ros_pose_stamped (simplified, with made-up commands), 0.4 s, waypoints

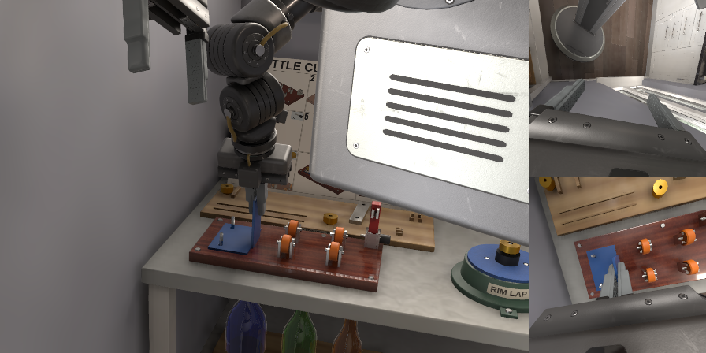R 501 -262 946, 13 -31 -94, -91 -41 0, 3. L 392 45 1222, -42 34 -84, -19 88 44, 110. Camera -72 497 1358, 56 -75 -35, -79 -61 5
right_pose: {position: {x: 0.5013, y: -0.2616, z: 0.9465}, orientation: {x: 0.828, y: -0.535, z: 0.141, w: 0.094}}
right_gripper: {position: 0.0034}
left_pose: {position: {x: 0.3923, y: 0.0453, z: 1.2224}, orientation: {x: 0.139, y: -0.950, z: -0.207, w: 0.188}}
left_gripper: {position: 0.1100}

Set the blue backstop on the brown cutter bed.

right_pose: {position: {x: 0.5013, y: -0.2613, z: 0.9465}, orientation: {x: 0.828, y: -0.534, z: 0.141, w: 0.094}}
right_gripper: {position: 0.0384}
left_pose: {position: {x: 0.3926, y: 0.0455, z: 1.2224}, orientation: {x: 0.139, y: -0.950, z: -0.206, w: 0.188}}
